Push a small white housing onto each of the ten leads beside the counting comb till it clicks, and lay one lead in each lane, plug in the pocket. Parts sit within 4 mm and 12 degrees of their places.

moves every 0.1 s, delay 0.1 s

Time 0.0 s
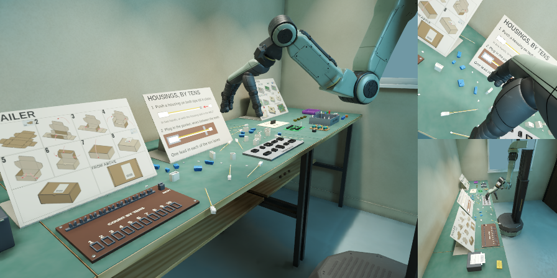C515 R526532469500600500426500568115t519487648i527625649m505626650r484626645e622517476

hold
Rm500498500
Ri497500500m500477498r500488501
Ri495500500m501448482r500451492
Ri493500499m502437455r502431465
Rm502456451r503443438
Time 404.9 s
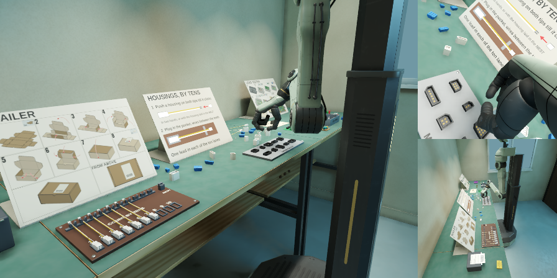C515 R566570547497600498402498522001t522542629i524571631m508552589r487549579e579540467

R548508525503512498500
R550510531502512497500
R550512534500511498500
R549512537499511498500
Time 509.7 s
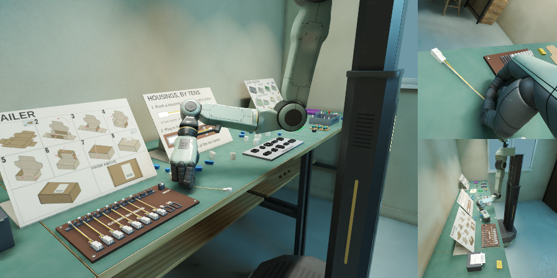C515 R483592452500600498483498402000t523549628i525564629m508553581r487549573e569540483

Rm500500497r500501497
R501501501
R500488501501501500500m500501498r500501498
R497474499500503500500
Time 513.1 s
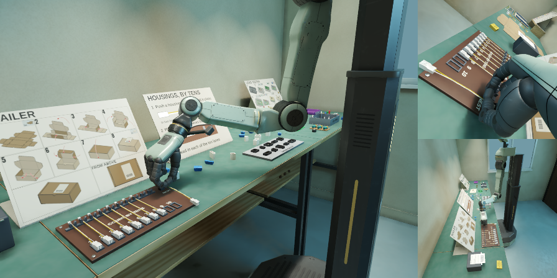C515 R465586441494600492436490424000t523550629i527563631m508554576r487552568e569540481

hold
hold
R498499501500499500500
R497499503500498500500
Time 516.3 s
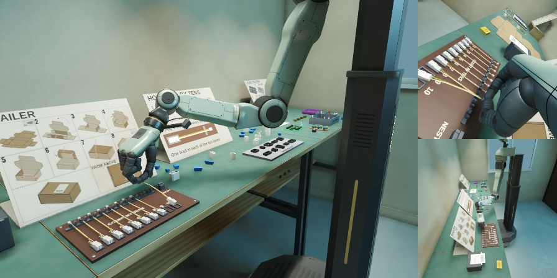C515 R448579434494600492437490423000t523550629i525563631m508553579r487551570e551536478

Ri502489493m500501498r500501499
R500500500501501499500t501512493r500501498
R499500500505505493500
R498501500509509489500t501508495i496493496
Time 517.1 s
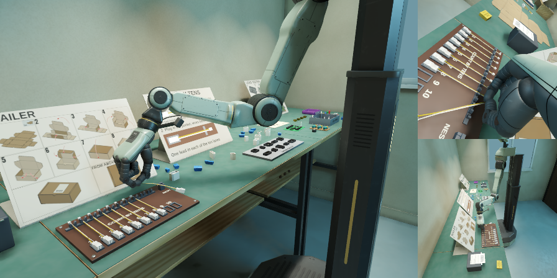C515 R448581434505600502431505428000t519550628i525562631m508552582r487550572e546534475

R501508499501501501500t504506498i501494497m500500499r500500499
R500506499501503501500
R500504500t504505498i501495497m499500500r500500499
R499502501500502501500
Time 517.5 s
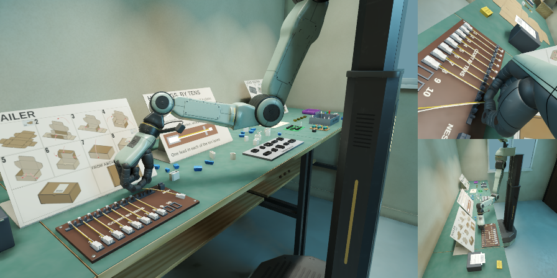C515 R448585433504600503429505429000t519551629i525562631m508552582r487549573e547534475

R500501501
R501501499500499500500
R502501498500498500500
R503501498500498500500
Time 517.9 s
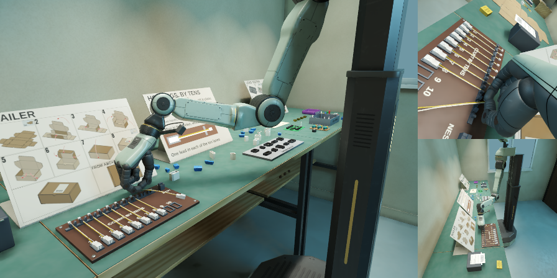C515 R448585433503600503429505430000t519551629i525563631m507552583r487549573e548534475

R502501499
hold
R500500500
hold
R500499500
R500492502501503500500
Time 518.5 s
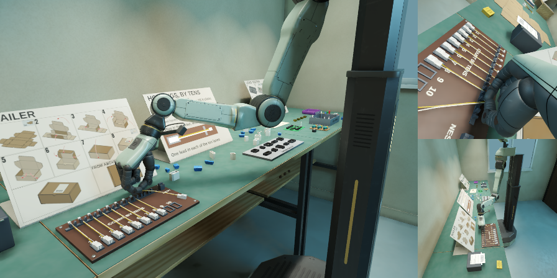C515 R449585433503600503430505429000t519551629i525563631m507552583r487549573e548534475

R501486504501507500500
R501488503501511499500
R500493502502514499500
R500496500503516499500
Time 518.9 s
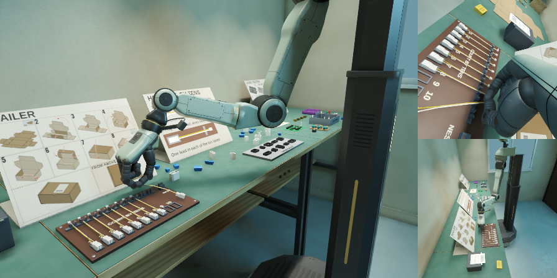C515 R449581434504600504423506436000t519551629i525563631m507552583r487549573e549535475

R500498500503517499500
R500498500503516499500
R500498501503516499500
R499497501503515499500
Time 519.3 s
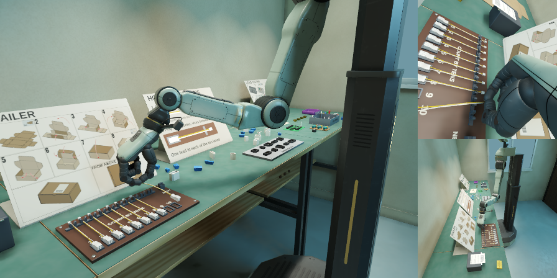C515 R449580435508599507410510458000t519551629i525563631m507552583r487549573e551535473

R499497501502514499500
R500498500501509499500
hold
hold
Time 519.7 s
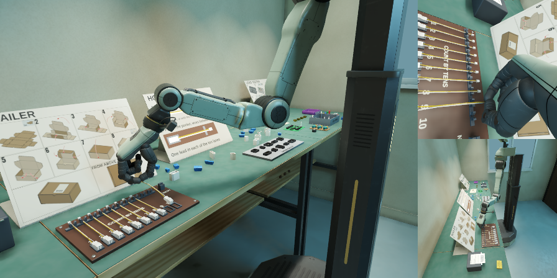C515 R449579435511599507404512477000t519551629i525563631m507552583r487549573e550535471

hold
hold
hold
hold
hold
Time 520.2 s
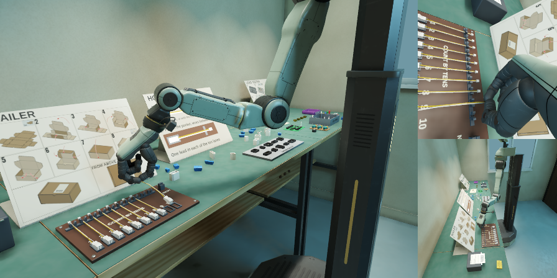C515 R449579435511599508404512477000t519551629i525563631m507552583r487549573e550535471

hold
hold
hold
Rt503505498m501500501r500500501
hold
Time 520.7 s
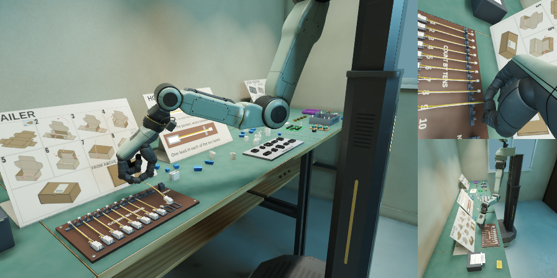C515 R449579435511599508404512477000t519551629i525563631m507552583r487549573e550535471

hold
hold
hold
hold
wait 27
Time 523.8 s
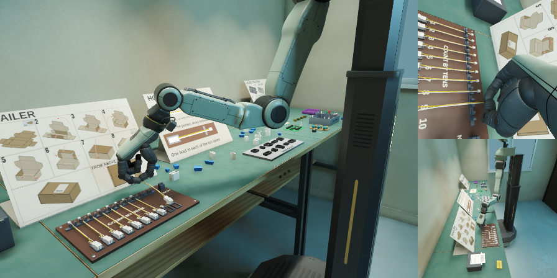C515 R449579435511599508404512477000t519551629i525563631m508552584r487549574e550535471

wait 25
R500501500
R499504499502499501500
R498507497503499502500
R499508497502499502500
R501509498501500501500
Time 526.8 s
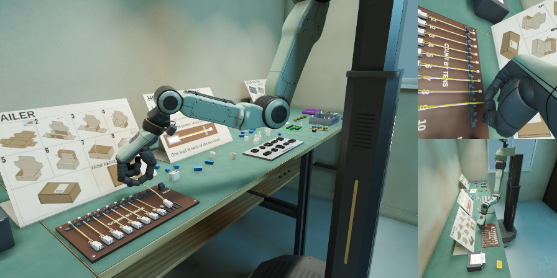C515 R448581434509599511404511476000t519551629i525563631m508552584r487549574e550535470

R502508500501502501500
R500506500
R499504500500502501500
R499502500500502501500
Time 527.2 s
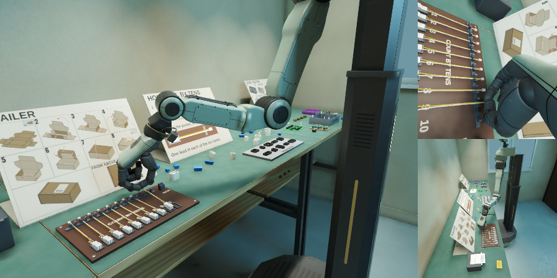C515 R448584434508599512403511478000t519551629i525563631m508552584r487549574e551535470

hold
R501500500500499500500
R502501499
R503502498500498500500
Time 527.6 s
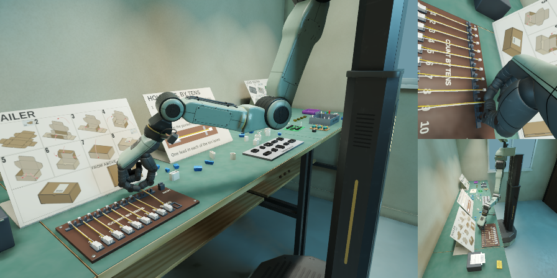C515 R449585434508599512403510478000t519551629i525563631m508552584r487549574e552535470

hold
hold
hold
hold
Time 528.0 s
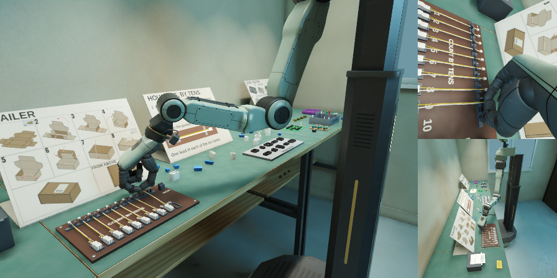C515 R449585433508599512403510477000t519551629i525563631m508552584r487549574e552535470

hold
hold
R500500499
R499500498
R499500499
